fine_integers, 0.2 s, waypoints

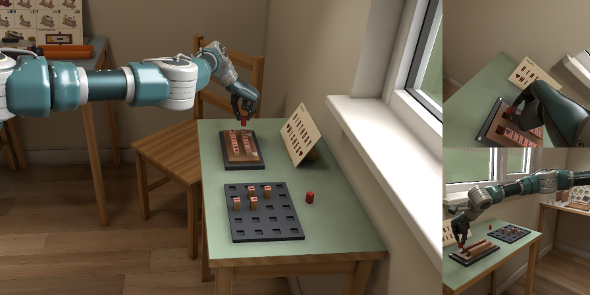R 749 -147 82, 0 1 -100, 76 -65 -1, 5, tips 15 32 124, 16 59 125, 7 45 64, -10 42 56, -22 42 51. Base. Camera -125 -894 687, 61 59 -53, 71 -71 3
74856,-14662,8226,-28446,-13183,9,470,1514,3216,12436,1574,5869,12512,657,4502,6357,-974,4211,5592,-2196,4206,5077,0,0,0

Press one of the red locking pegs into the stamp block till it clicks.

74701,-14342,6430,-28415,-13218,11,0,1586,4018,12240,1669,5074,12261,652,4500,6341,-984,4230,5580,-2165,4207,5066,10,3,-1
